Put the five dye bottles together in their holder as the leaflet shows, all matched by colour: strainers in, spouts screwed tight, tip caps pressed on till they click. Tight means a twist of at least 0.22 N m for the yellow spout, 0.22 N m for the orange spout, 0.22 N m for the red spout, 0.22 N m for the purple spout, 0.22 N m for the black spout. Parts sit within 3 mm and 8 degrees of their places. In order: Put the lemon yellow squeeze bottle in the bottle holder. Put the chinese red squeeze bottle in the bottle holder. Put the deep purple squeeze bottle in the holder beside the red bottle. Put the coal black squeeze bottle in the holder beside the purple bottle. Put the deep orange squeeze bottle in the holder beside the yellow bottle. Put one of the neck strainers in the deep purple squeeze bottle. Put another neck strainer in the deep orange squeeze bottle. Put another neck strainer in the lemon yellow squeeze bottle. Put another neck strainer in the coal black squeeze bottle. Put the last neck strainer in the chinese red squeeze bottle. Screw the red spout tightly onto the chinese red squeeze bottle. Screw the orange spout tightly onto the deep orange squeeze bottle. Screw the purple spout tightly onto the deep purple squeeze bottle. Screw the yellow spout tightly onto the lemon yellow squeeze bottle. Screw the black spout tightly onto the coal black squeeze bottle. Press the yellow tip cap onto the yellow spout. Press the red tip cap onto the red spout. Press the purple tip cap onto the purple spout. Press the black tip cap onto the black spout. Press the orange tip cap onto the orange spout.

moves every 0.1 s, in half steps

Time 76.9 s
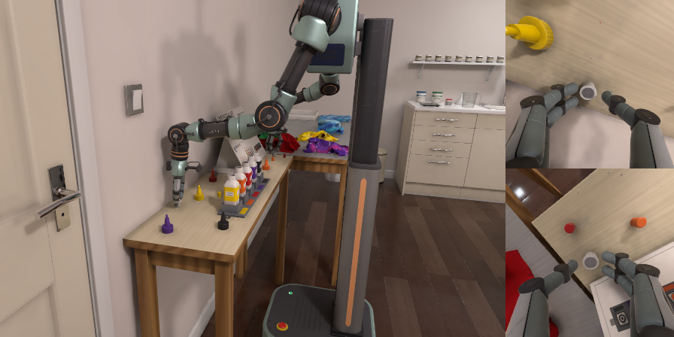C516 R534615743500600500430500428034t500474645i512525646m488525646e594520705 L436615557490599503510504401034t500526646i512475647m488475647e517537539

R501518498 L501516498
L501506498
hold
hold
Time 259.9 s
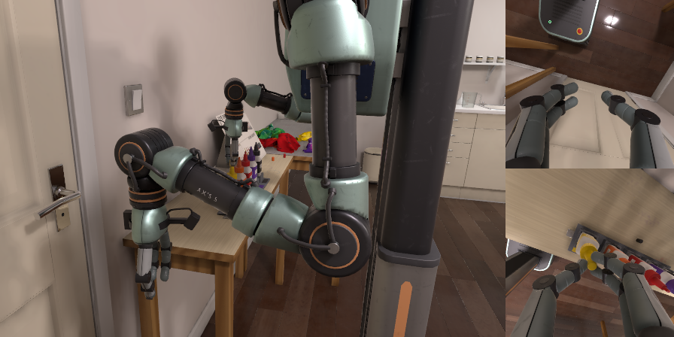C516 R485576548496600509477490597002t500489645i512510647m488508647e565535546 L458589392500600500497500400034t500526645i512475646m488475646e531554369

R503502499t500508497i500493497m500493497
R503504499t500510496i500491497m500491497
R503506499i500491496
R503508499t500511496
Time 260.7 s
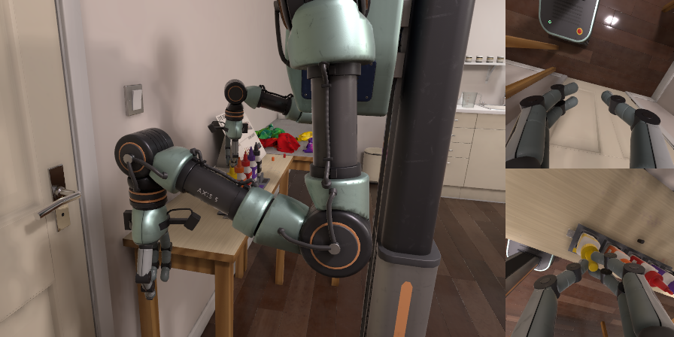C516 R485578548496600509477491597000t500492645i512510647m488504646e565535546 L459589392500600500497500400034t500526645i512475646m488475646e531554369

hold
Rt500506497i500493497m500496498
R502504501t500502499i500497499m500499499
Rt500499500i500501500m500502500
Rt500498500i500502500m500503500
Rt500496500i500503500m500504500
Rt500496500i500504500m500505501
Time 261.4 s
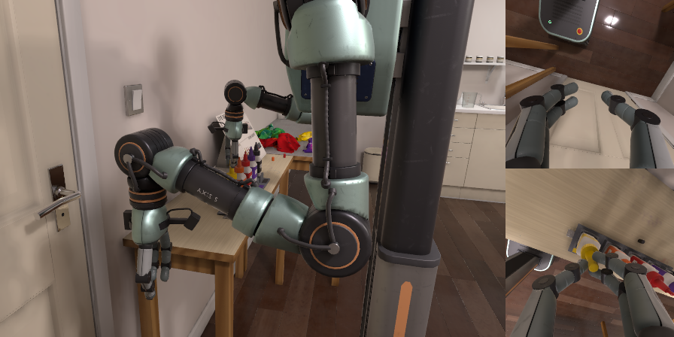C516 R485578548496600509477491597003t500489645i512512646m488505645e565535546 L458589392500600500497500400034t500526645i512475646m488475646e531554369

Rt500486500i500513500m500518501
R503496499t500489501i500515500m500521502
R503482499i500514500m500521501
R503466499i500509499m500516500
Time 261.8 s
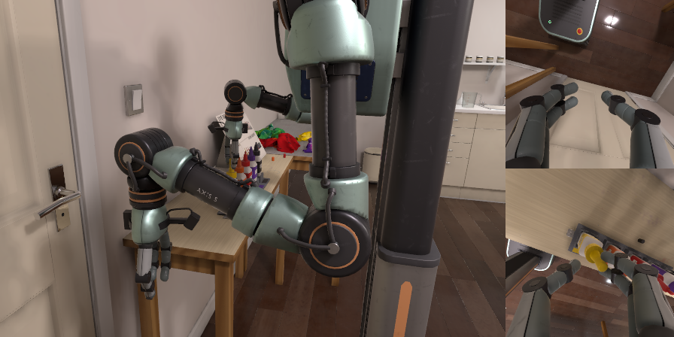C516 R485577548497600509477491597030t500478645i512526647m488523647e565535547 L458589392500600500497500400034t500526645i512475646m488475646e531554369

R510458502500504500500
R524462506500512500500i500501500m500503500
R542492514498524499500i500495501m500494501
R559522521498536499500i500493501m500491501
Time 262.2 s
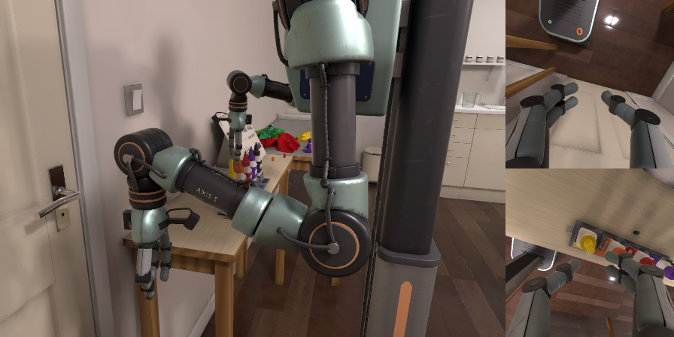C516 R488571549497600509483491598037t500477646i512530646m488532646e569522557 L458589392501600500497500400034t500526645i512475646m488475646e531554369

R569546527498550499500m500492500
R567562531498560499500
R563572536498560499500
R559576540498554499500
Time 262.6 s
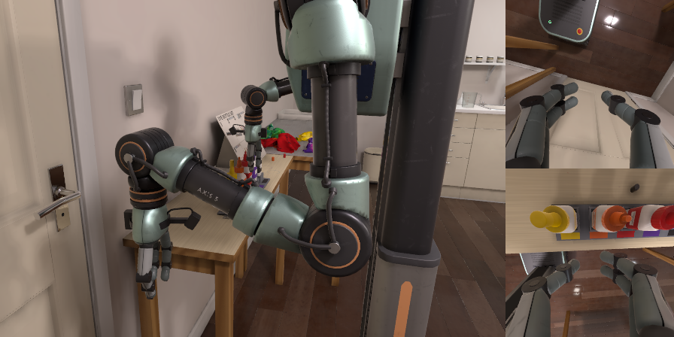C516 R504584557502600508527492596029t500477646i512523647m488523647e576498568 L459589392500600500497500400034t500526645i512475646m488475646e531554369

R557576544498534499500
R556574548500514500500
R556570557
R557564566
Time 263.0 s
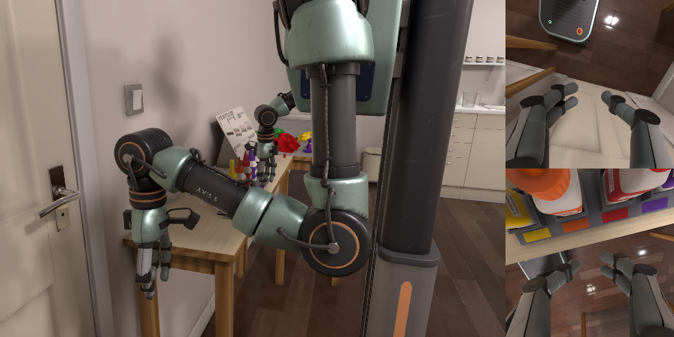C516 R516601568504600507542492591029t500477646i512523647m488523647e580498566 L458589392500600500497500400034t500526645i512475646m488475646e531554369

R554550573
R552540581
R547526588
R543514592
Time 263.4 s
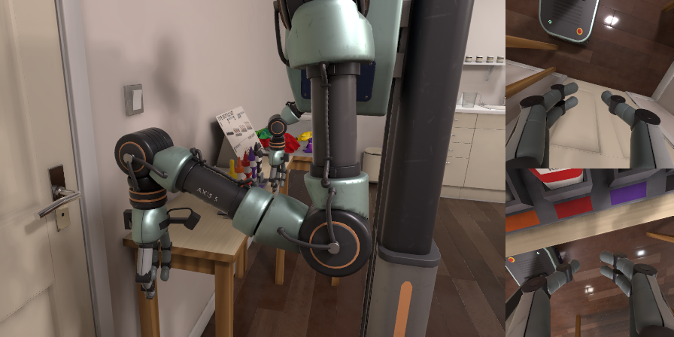C516 R527610586503600507542493591029t500477646i512523647m488523647e582498566 L458589392500600500497500400034t500526645i512475646m488475646e531554369

R535502596
R527494599
R519490587
R513488571
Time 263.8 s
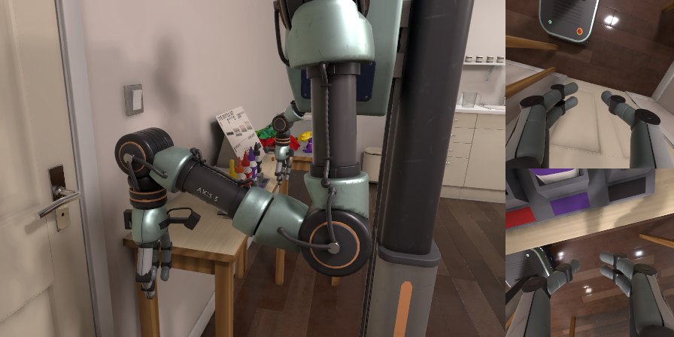C516 R533610607503600507542493591029t500477646i512523647m488523647e580501566 L459589392500600500497500400034t500526645i512475646m488475646e531554369

R507488551
R504490532
R501494513
hold
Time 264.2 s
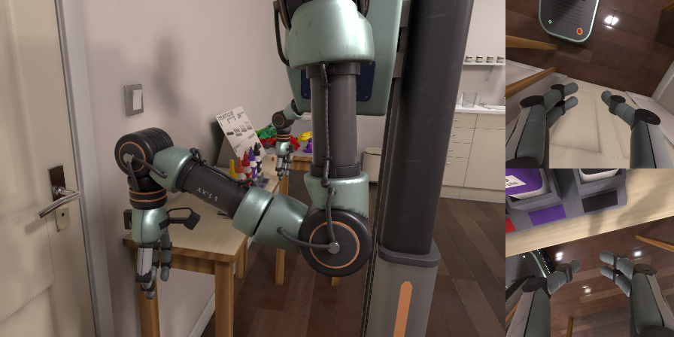C516 R534609615503600507541492591029t500477646i512523647m488523647e578504565 L458589392500600500497500400034t500526645i512475646m488475646e531554369

hold
hold
hold
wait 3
B500499500
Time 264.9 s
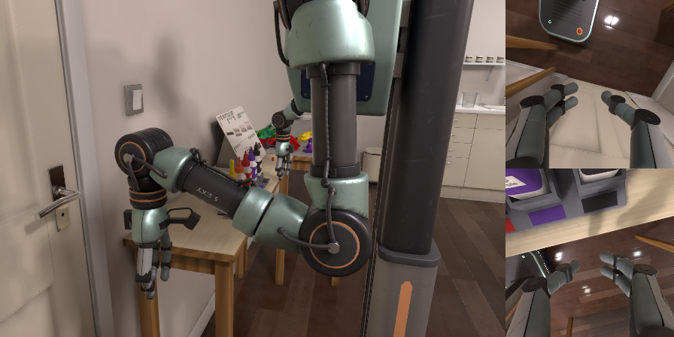C516 R534609615503600507541492591029t500477646i512523647m488523647e578504565 L458589392500600500497500400034t500526645i512475646m488475646e531554369

B501494500
B501485500
B502476500
B503468500
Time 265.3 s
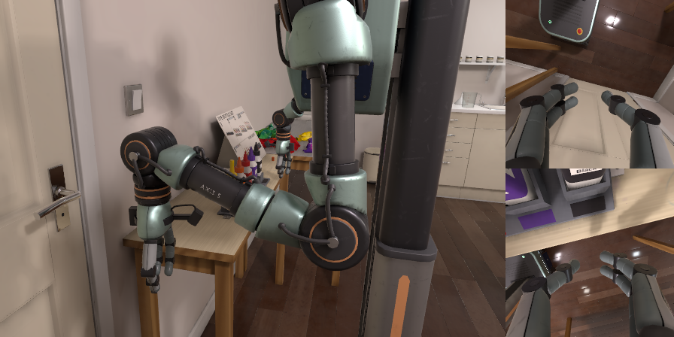C516 R535608621503600508541492591029t500477646i512523647m488523647e579504571 L460590399501600500497500400034t500526645i512475646m488475646e532554375

B504460500
B504453500
B505446501
B506442501
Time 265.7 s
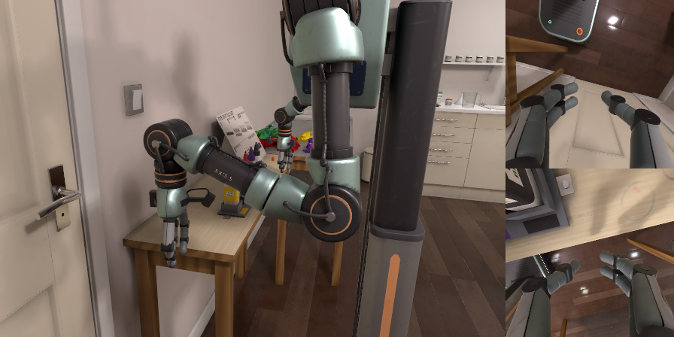C516 R538609643503600507541492591029t500477646i512523647m488523647e582504590 L463589420500600500497500400034t500526645i512475646m488475646e535554394

B506438500
B506433500
B506431500
B507430500
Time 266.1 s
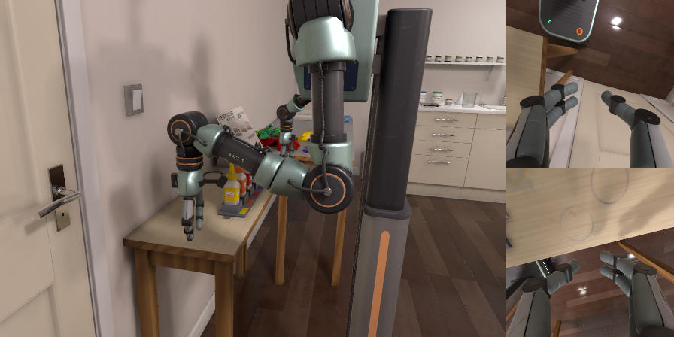C516 R543609672503600507541492591029t500477646i512523647m488523647e586504618 L468589449500600500497500400034t500526645i512475646m488475646e539554422

B507429501
B507430501
B506431500
B506436500
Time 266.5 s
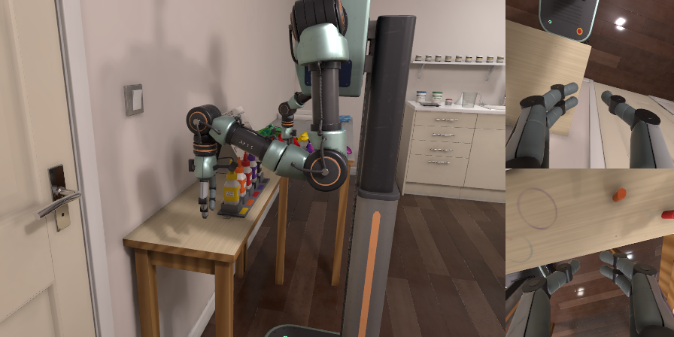C516 R547609702503600507541492591029t500477646i512523647m488523647e591504648 L472589479500600500497500400034t500526645i512475646m488475646e544554452

B505440500
B505446500
R501494494 B505452501
B504458501
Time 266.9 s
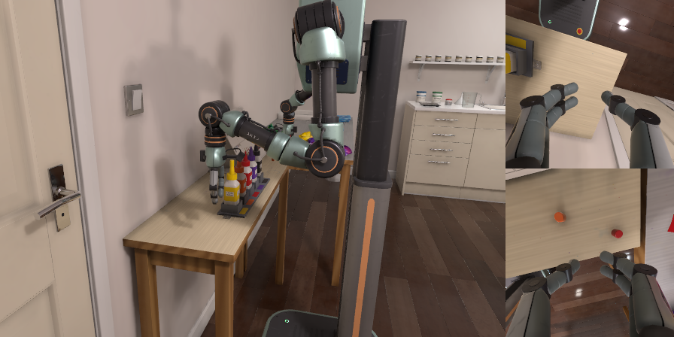C516 R550609722503600507541492591029t500477646i512523647m488523647e594504673 L476589499500600500497500400034t500526645i512475646m488475646e548554476

B503466500
B502474500
B502481500
B501490500
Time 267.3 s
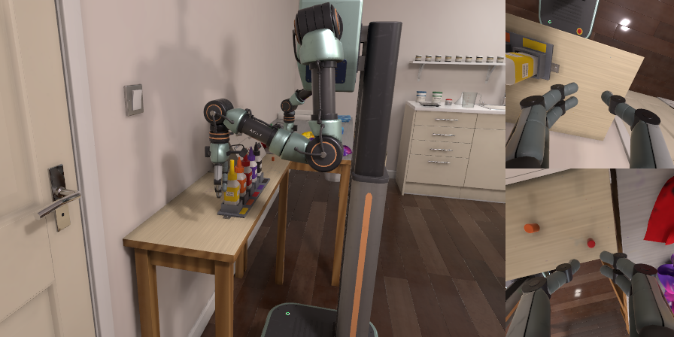C516 R552609735503600507541492591029t500477646i512523647m488523647e596504685 L478589512500600500497500400034t500526645i512475646m488475646e550554488

hold
hold
R491492501t500502500i500497500m500497500 B500500500
R482494507t500505498i500497499m500497499
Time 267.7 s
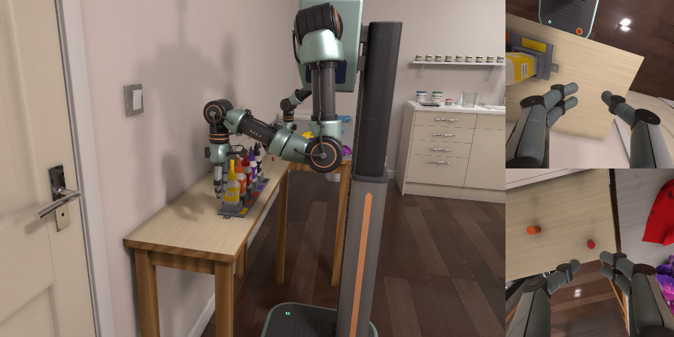C516 R551608735503600507541492591027t500478646i512522647m488522647e596504685 L478590511501600500497500400034t500526645i512475646m488475646e550554489

R480498511t500502500i500498500m500497500
R483498508t500505499i500497499m500497499
R490496502t500499500i500501500m500501500
Rt500499500i500500501m500500501
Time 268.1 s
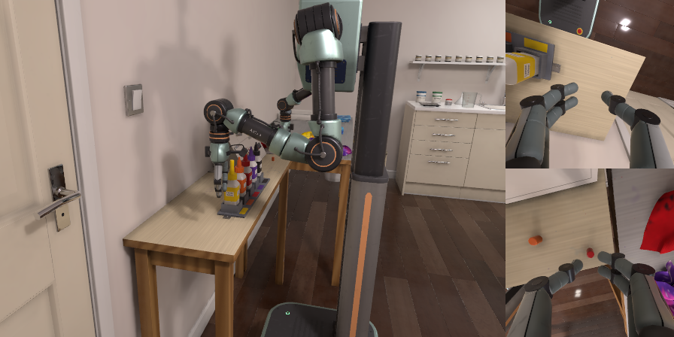C516 R548608737503600507541492591021t500481645i512520646m488519646e594508684 L478589512500600500497500400034t500526645i512475646m488475646e550554489

Ri500500501m500501501
hold
hold
hold
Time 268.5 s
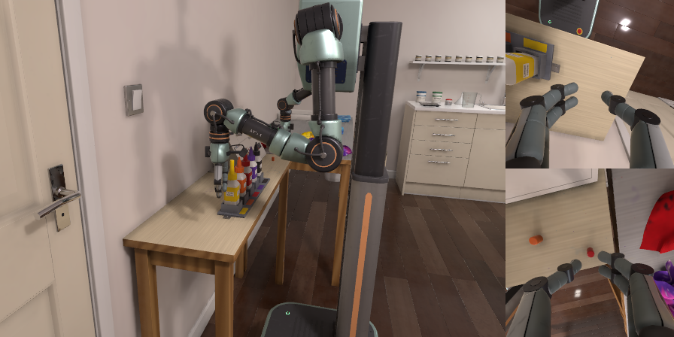C516 R548608737503600507541492591024t500479645i512520647m488520647e594508684 L478589512500600500497500400034t500526645i512475646m488475646e550554489

hold
R503496499
R503496499
hold
hold
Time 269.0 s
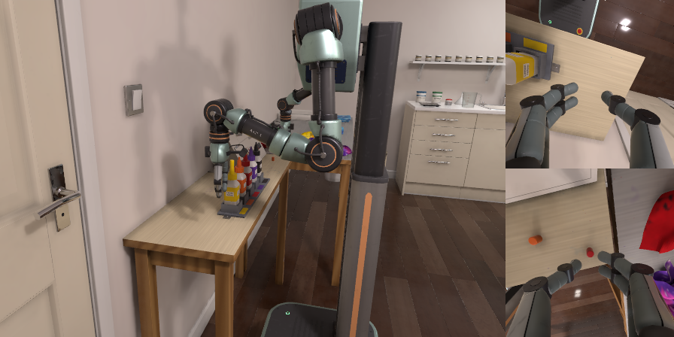C516 R548608737503600507541492591024t500479645i512520647m488520647e594508684 L478589512500600500497500400034t500526645i512475646m488475646e550554489

R500508500502500501500
R498522499
R499534497
R499538497
